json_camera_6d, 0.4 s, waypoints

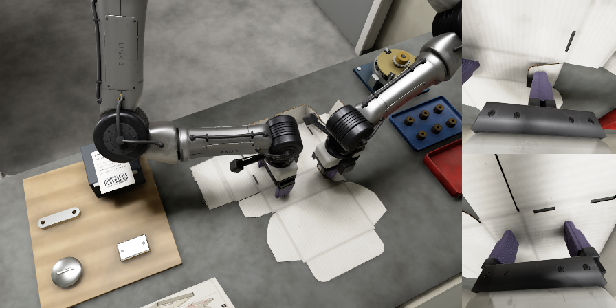R 107 56 967, -2 52 85, -42 -78 47, 83. L 242 37 955, -2 52 85, 91 -34 23, 0. Base. Camera 866, 2 -52 -85
{"right": {"position": [0.107, 0.056, 0.967], "rotation": [-0.908, 0.347, -0.235, -0.419, -0.779, 0.466], "gripper": 0.083}, "left": {"position": [0.242, 0.037, 0.955], "rotation": [-0.411, -0.782, 0.468, 0.911, -0.339, 0.234], "gripper": 0.000}, "base": [0.000, 0.000, 0.000]}

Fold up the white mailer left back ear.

{"right": {"position": [0.106, 0.061, 0.976], "rotation": [-0.909, 0.345, -0.235, -0.417, -0.779, 0.468], "gripper": 0.084}, "left": {"position": [0.246, 0.032, 0.952], "rotation": [-0.410, -0.783, 0.467, 0.912, -0.338, 0.235], "gripper": 0.000}, "base": [0.000, 0.000, 0.000]}
